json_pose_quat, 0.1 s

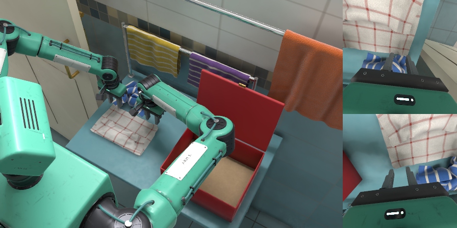R 595 58 60, 0 1 -100, 1 100 1, 34. L 586 238 56, -1 0 -100, -1 100 0, 35. Base. Camera -87 -480 1328, 48 31 -82, 53 -85 -1
{"right": {"position": [0.595, 0.058, 0.060], "rotation": [0.000, -0.003, -1.000, -0.006], "gripper": 0.034}, "left": {"position": [0.586, 0.238, 0.056], "rotation": [0.006, 0.003, -1.000, -0.002], "gripper": 0.035}, "base": [0.000, 0.000, 0.000]}

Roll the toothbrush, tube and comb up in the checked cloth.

{"right": {"position": [0.595, 0.059, 0.053], "rotation": [0.001, -0.001, -1.000, -0.006]}, "left": {"position": [0.585, 0.236, 0.050]}}
